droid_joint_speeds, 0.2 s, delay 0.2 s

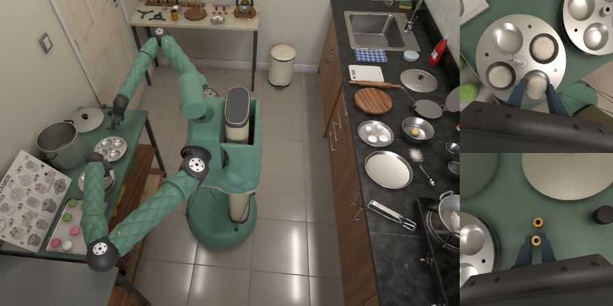R joints 117 53 -122 131 -115 58 71, 678 -184 806, 48 13 -87, 26 -97 -1, 17. L joints 113 63 -108 135 92 -71 26, 584 213 857, 19 -19 -96, -72 -70 0, 40. Torso joints 453. Base. Camera -197 1069 2274, 7 -60 -80, -100 -8 -2

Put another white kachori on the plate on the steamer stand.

[-0.01, 0.00, 0.00, 0.00, -0.01, 0.00, 0.01, 1.00, -0.01, 0.00, 0.00, 0.00, -0.01, 0.00, 0.00, 0.64, 0.000, 0.000, 0.000, 0.00]
